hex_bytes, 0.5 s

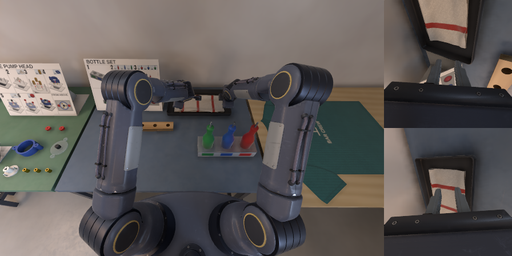R 183 616 616, 1 84 55, 0 55 -84, 26. L -89 615 618, -27 79 55, -18 52 -84, 26. Base. Head 0 55. Camera 734, 0 82 57, 100 0 0

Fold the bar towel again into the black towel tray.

80F5A82816CA800802C296165E42C96D27F67EFC3C800800800800800
